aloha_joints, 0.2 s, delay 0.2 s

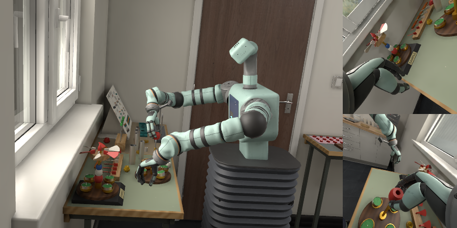R joints 74 32 -52 92 109 -75 34, 467 65 207, -32 19 -93, 49 87 1, 29, tips 13 16 104, 20 58 105, 5 58 106. L joints 61 92 -74 105 97 -33 13, 499 377 113, 0 0 -100, -91 42 0, 19, tips 13 -24 105, 20 -55 105, 5 -55 105. Torso joints 240. Base. Camera 532 1634 689, -8 -97 -23, -99 6 9
[1.066, 1.604, -1.296, 1.826, 1.688, -0.571, 0.222, 0.23, 0.013, -0.024, 0.105, 0.020, -0.055, 0.105, 0.005, -0.055, 0.105, 1.298, 0.563, -0.912, 1.604, 1.894, -1.312, 0.585, 0.36, 0.013, 0.016, 0.104, 0.020, 0.058, 0.105, 0.005, 0.058, 0.106, 0.240, 0.000, 0.000, 0.000]

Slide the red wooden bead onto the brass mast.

[1.066, 1.604, -1.296, 1.826, 1.688, -0.571, 0.222, 0.23, 0.013, -0.024, 0.105, 0.020, -0.055, 0.106, 0.005, -0.055, 0.105, 1.284, 0.558, -0.918, 1.605, 1.868, -1.301, 0.577, 0.18, 0.012, 0.029, 0.102, 0.019, 0.052, 0.104, 0.005, 0.050, 0.103, 0.240, 0.000, 0.000, 0.000]
